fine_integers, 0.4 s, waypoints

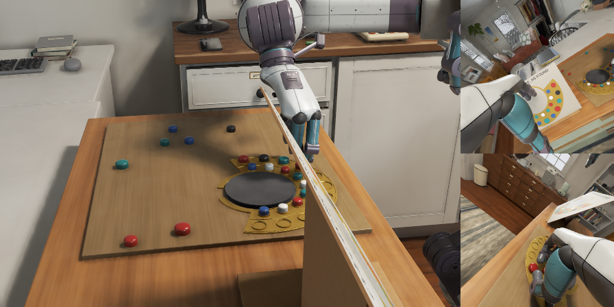R 620 110 35, 0 0 -100, -8 100 0, 9, tips 24 36 133, 26 76 136, 9 56 79. L 508 527 321, 0 0 -100, -100 0 0, 119, tips 21 14 152, 30 -130 154, 6 -130 154. Base. Camera 858 1009 479, -11 -90 -43, -99 13 -2
62039,10981,3510,1224,-31386,-38,945,2372,3595,13349,2637,7601,13631,872,5560,7873,50767,52745,32140,22214,-22213,5,11900,2137,1351,15194,2992,-12958,15360,576,-13009,15449,0,0,0

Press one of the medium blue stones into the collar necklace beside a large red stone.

73075,-178,4860,-700,-31396,-135,1902,2375,3065,13343,2537,8501,13531,872,5449,9201,50766,52719,32135,22218,-22206,2,11900,2137,1351,15194,2992,-12957,15361,576,-13009,15449,-6,6,2
